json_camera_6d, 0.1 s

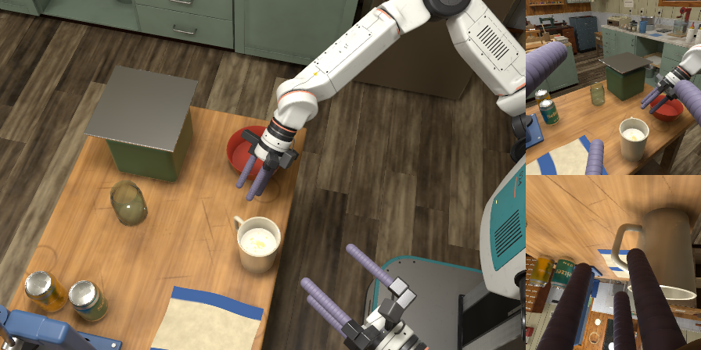R -31 37 1248, -44 82 37, 75 11 65, 42. L 101 169 859, -68 -61 41, 71 -67 19, 116. Camera 1241, 4 -50 -86
{"right": {"position": [-0.031, 0.037, 1.248], "rotation": [-0.493, -0.562, 0.665, 0.752, 0.109, 0.650], "gripper": 0.042}, "left": {"position": [0.101, 0.169, 0.859], "rotation": [-0.158, -0.424, -0.892, 0.715, -0.672, 0.194], "gripper": 0.116}}

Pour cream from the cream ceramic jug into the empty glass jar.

{"right": {"position": [-0.046, 0.064, 1.260], "rotation": [-0.493, -0.562, 0.664, 0.751, 0.110, 0.651], "gripper": 0.042}, "left": {"position": [0.101, 0.169, 0.859], "rotation": [-0.157, -0.425, -0.891, 0.715, -0.672, 0.195], "gripper": 0.116}}
